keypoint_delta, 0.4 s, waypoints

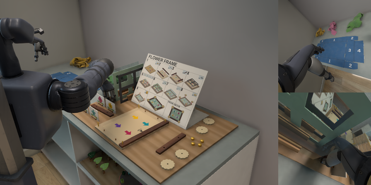R -212 721 1382, 1 100 1, 65 0 -76, 24, tips 15 26 124, 24 64 126, 6 66 125, -10 41 66, -21 39 59. L -603 447 1445, 0 100 0, -18 0 -98, 96, tips 15 12 123, 21 -106 124, 4 -106 125, -13 -107 122, -28 -104 102. Base. Camera 748, -2 44 90, 100 5 0

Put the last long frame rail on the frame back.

R499499501511501488487501516t504539484i497481492m499481492r500500495l501501496 L500501501501499500501499500 B500500500
